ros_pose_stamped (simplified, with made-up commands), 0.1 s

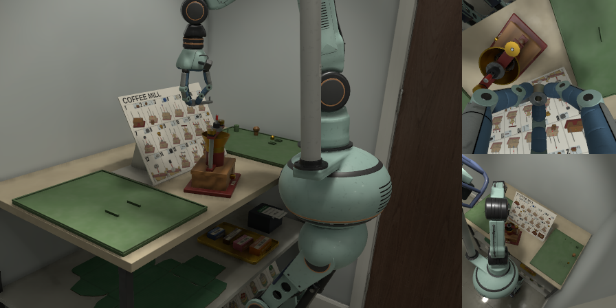R 290 240 288, 0 -1 -100, 81 59 -1, 17, tips 0 -16 146, 13 8 146, -15 8 146. Base. Camera -533 1267 563, 52 -79 -32, -82 -56 6
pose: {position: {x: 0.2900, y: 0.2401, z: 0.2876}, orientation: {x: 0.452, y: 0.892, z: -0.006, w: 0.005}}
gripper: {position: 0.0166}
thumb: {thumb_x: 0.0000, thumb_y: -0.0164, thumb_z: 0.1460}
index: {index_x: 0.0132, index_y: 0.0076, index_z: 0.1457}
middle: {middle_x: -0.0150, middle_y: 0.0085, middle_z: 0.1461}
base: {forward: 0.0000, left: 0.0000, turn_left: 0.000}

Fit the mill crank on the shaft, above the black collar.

pose: {position: {x: 0.2782, y: 0.2200, z: 0.2906}, orientation: {x: 0.381, y: 0.924, z: -0.011, w: 0.007}}
gripper: {position: 0.0016}
thumb: {thumb_x: 0.0000, thumb_y: -0.0059, thumb_z: 0.1406}
index: {index_x: 0.0028, index_y: 0.0007, index_z: 0.1405}
middle: {middle_x: -0.0014, middle_y: 0.0012, middle_z: 0.1391}
base: {forward: 0.0000, left: -0.0001, turn_left: 0.000}
